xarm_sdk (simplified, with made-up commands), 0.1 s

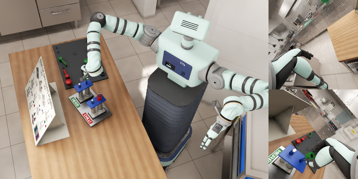R 431 -388 209, 0 -2 -100, -34 -94 2, 18, tips 14 22 104, 17 54 106, 4 53 106. L 417 375 366, 0 0 -100, -100 0 0, 81, tips 13 10 103, 18 -89 104, 3 -90 105. Base. Camera 1137 425 1544, -49 -33 -81, -62 78 6
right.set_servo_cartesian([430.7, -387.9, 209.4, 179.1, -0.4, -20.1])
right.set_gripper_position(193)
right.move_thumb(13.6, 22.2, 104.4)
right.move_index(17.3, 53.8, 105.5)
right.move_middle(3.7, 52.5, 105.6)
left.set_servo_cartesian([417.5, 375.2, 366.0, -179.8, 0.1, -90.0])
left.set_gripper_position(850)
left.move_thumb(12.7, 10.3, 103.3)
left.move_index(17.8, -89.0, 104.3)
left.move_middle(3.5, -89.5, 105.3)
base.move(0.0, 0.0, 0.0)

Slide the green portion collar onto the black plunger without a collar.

right.set_servo_cartesian([431.1, -388.8, 186.9, 179.5, -0.2, -20.2])
right.set_gripper_position(41)
right.move_thumb(15.0, 38.1, 99.5)
right.move_index(17.4, 44.0, 102.5)
right.move_middle(4.0, 46.1, 103.2)
left.set_servo_cartesian([417.7, 375.2, 365.8, -179.8, 0.1, -90.0])
